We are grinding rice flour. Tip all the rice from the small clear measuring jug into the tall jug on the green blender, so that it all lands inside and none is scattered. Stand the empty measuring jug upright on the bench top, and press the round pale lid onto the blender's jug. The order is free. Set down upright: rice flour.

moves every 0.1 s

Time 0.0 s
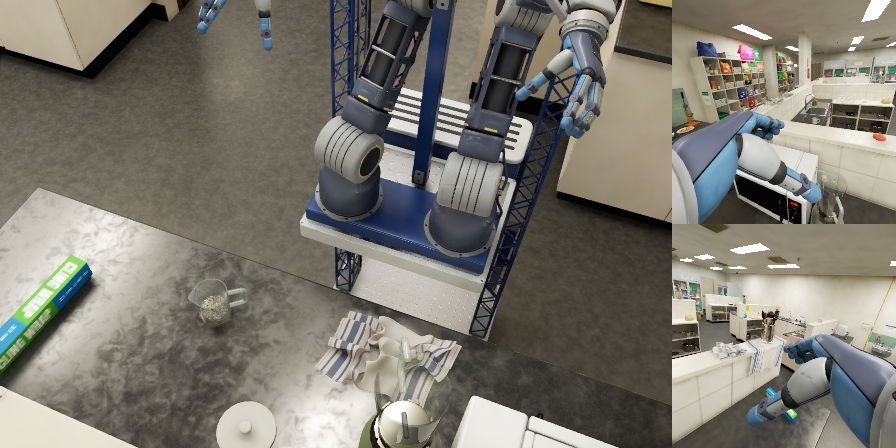C552 R462645452474567431405470506081t513490603i518589604m503590605r489590602e541674532 L572646411436562454460525588081t513510603i518411604m503411605r489410602e591677518

R500500501 L500500501
R498501497501498499500
R494504491504496497500
R488508484507493494500
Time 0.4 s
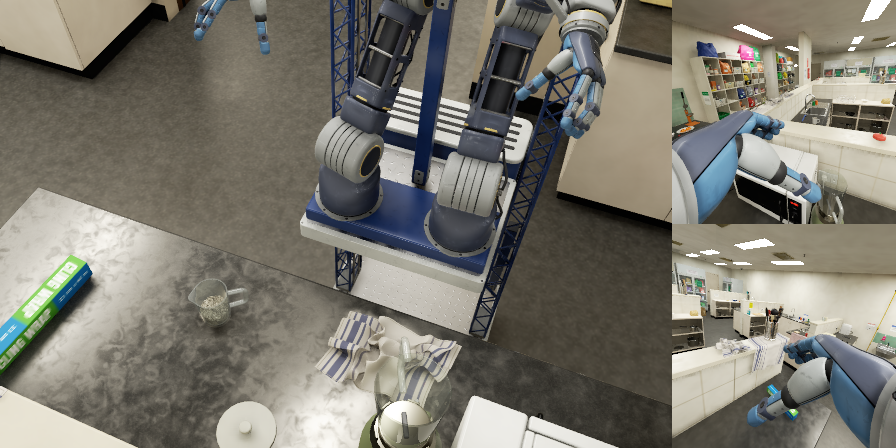C552 R460646449480571433404473501081t513490603i518589604m503590605r489590602e538672531 L572646411436562454460525588081t513510603i518411604m503411605r489410602e591677518

R484511477509490492500
R482513473510489491500
R481515472510488490500
R479518471510488490500
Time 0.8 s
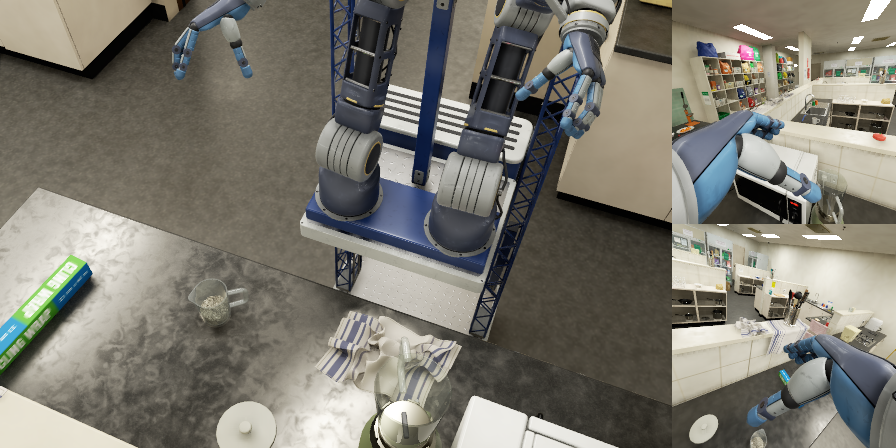C552 R452653438502582442402489481081t513490603i518589604m503590605r489590602e523664524 L572646411436562454460525588081t513510603i518411604m503411605r489410602e591677518

R477520470510487490500
R477523469510487490500
R476527469510487490500
R474531470509488490500
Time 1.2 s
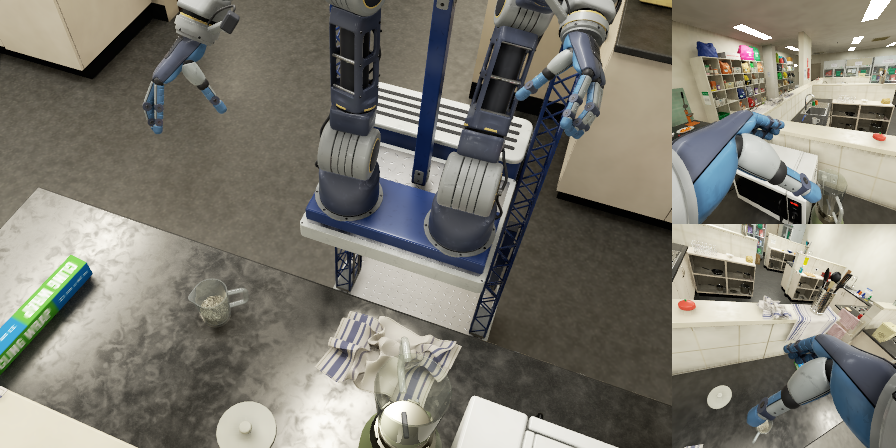C552 R442664425525587458408508462081t513490603i518589604m503590605r489590602e509658509 L572646411436562454460525588081t513510603i518411604m503411605r489410602e591677518

R473535471508488490500
R474539474507488491500
R474543478506489491500
R475546483505490491500 L501499501
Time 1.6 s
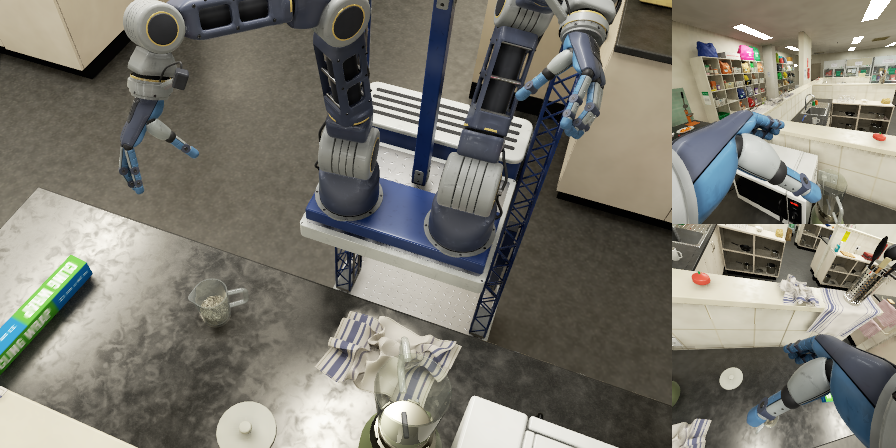C552 R431682414544586474418526449081t513490603i518589604m503590605r489590602e499656486 L572646411436562454460525588081t513510603i518411604m503411605r489410602e591677518

R477548489504491492500
R480550495502492493500
R482551500501493494500
R484552506500495494500
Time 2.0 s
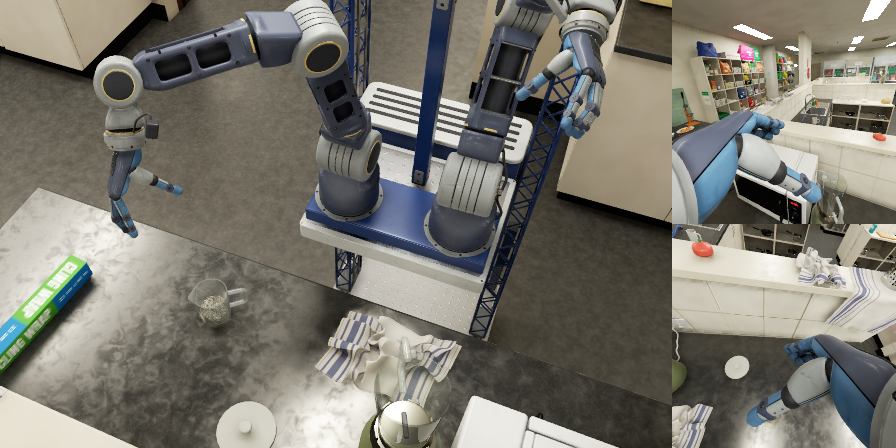C552 R423705412555581482428536440081t513490603i518589604m503590605r489590602e490660471 L572646411436562454460525588081t513510603i518411604m503411605r489410602e592677518

R487552510499496495500
R490551514497496496500
R491551517496497496500
R493551520495499496500
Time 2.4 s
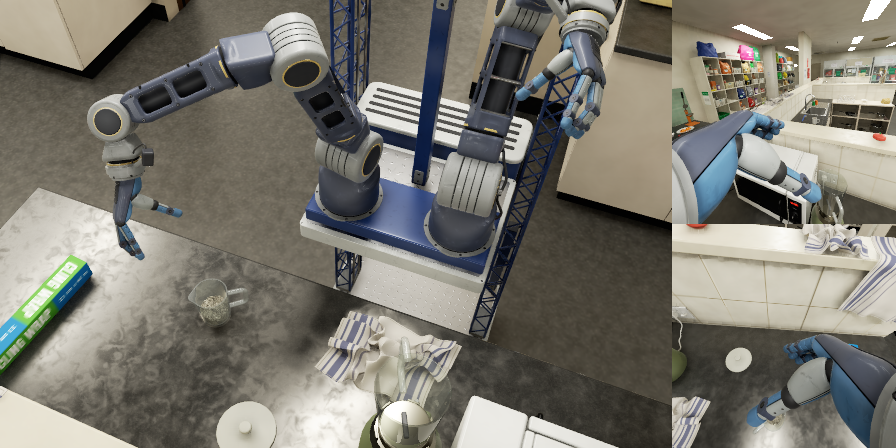C552 R418728418562576481434538435081t513490603i518589604m503590605r489590602e483663465 L572646411436562454460525588081t513510603i518411604m503411605r489410602e592677518

R495550522494500497500
R497549524492501498500
R498549525491502498500e478510494
R499549527490503498500
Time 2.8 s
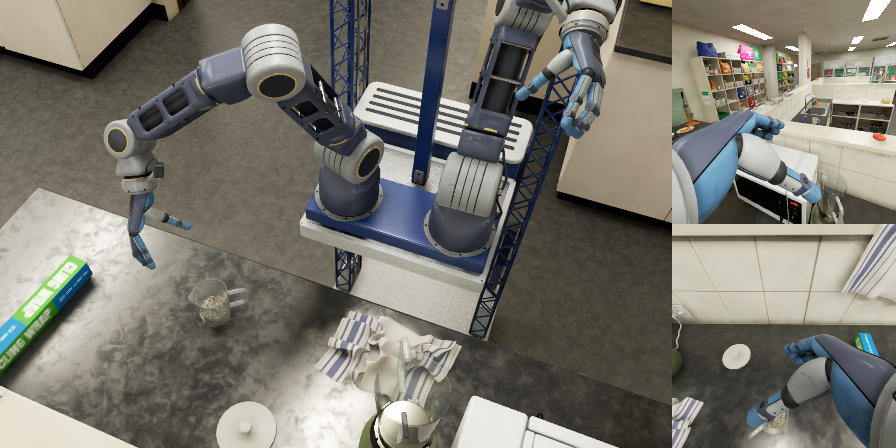C552 R417749428564571471434532432081t513490603i518589604m503590605r489590602e473667463 L572646411436562454460525588081t513510603i518411604m503411605r489410602e592677518

R501549527489504499500
R502549527488506500500
R503549527487507500500
R504549527486508501500
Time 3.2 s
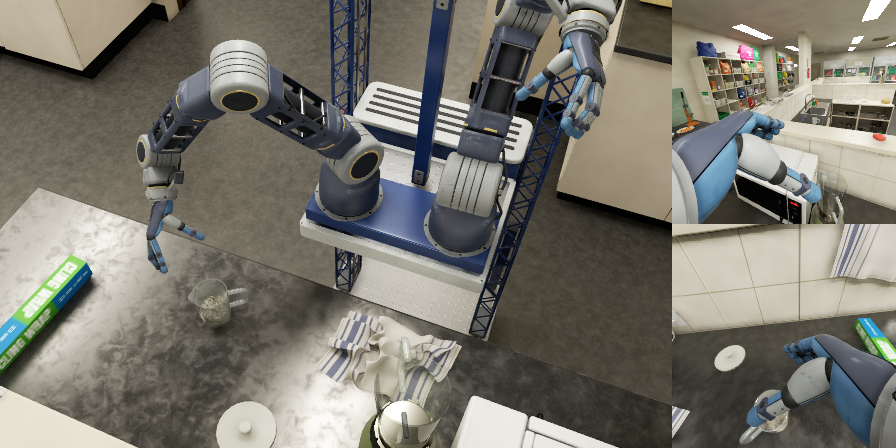C552 R418771439561563452428520434081t513490603i518589604m503590605r489590602e458675464 L572646411436562454460525588081t513510603i518411604m503411605r489410602e592677518

R504549525485509501500
R505546522484509501500e451542510
R505542520485509502500
R505533515488508502500
